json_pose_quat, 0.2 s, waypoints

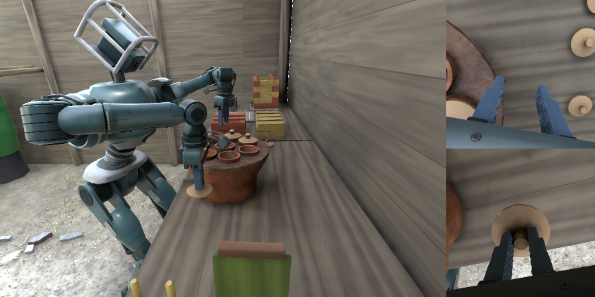R 470 -186 177, 1 0 -100, 33 -94 0, 19. L 337 264 225, -10 0 -99, 5 100 0, 40. Base. Camera 800 -687 527, -41 83 -38, 90 43 -5
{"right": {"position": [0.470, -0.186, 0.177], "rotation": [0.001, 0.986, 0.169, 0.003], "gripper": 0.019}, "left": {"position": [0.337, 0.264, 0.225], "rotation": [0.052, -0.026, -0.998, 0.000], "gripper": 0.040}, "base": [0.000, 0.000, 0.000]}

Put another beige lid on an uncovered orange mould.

{"right": {"position": [0.442, -0.121, 0.241], "rotation": [0.001, 0.985, 0.174, 0.006], "gripper": 0.000}, "left": {"position": [0.276, 0.328, 0.176], "rotation": [0.083, -0.039, -0.996, -0.005]}, "base": [0.000, 0.001, 0.000]}
